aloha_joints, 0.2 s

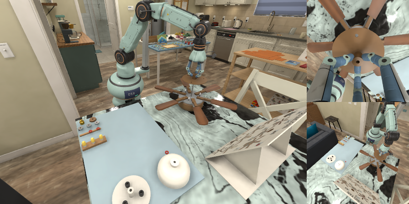R joints -27 25 76 -2 71 93, 491 253 230, 0 3 -100, 41 -91 -3, 22, tips 0 -19 146, 17 10 145, -16 8 145. Torso joints 282. Base. Camera 1038 -375 574, -70 42 -57, 52 86 0
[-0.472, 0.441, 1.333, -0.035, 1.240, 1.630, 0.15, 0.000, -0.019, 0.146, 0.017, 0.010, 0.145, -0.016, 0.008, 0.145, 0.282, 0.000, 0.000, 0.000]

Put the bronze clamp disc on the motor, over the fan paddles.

[-0.469, 0.458, 1.369, -0.035, 1.188, 1.630, 0.05, 0.001, -0.003, 0.138, -0.002, -0.001, 0.134, -0.001, -0.002, 0.136, 0.282, 0.000, 0.000, 0.000]
